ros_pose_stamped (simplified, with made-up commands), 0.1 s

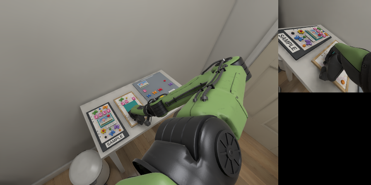R 326 -312 1, 2 13 -99, 100 0 2, 12, tips 17 27 107, 18 66 107, 7 43 74, -10 40 66. Base. Head -51 48. Camera 99 -62 625, 42 -52 -75, -78 -63 0
pose: {position: {x: 0.3256, y: -0.3122, z: 0.0007}, orientation: {x: -0.706, y: -0.705, z: -0.053, w: 0.037}}
gripper: {position: 0.0125}
thumb: {thumb_x: 0.0170, thumb_y: 0.0270, thumb_z: 0.1072}
index: {index_x: 0.0175, index_y: 0.0659, index_z: 0.1074}
middle: {middle_x: 0.0066, middle_y: 0.0431, middle_z: 0.0742}
ring: {ring_x: -0.0101, ring_y: 0.0403, ring_z: 0.0658}
base: {forward: 0.0000, left: 0.0000, turn_left: 0.000}
head: {pan: -0.893, tilt: 0.841}

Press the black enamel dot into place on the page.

pose: {position: {x: 0.3260, y: -0.3120, z: 0.0056}, orientation: {x: -0.716, y: -0.696, z: -0.041, w: 0.042}}
gripper: {position: 0.0116}
thumb: {thumb_x: 0.0170, thumb_y: 0.0280, thumb_z: 0.1062}
index: {index_x: 0.0171, index_y: 0.0661, index_z: 0.1077}
middle: {middle_x: 0.0066, middle_y: 0.0431, middle_z: 0.0743}
ring: {ring_x: -0.0101, ring_y: 0.0403, ring_z: 0.0659}
base: {forward: 0.0002, left: 0.0000, turn_left: 0.000}
head: {pan: -0.891, tilt: 0.841}
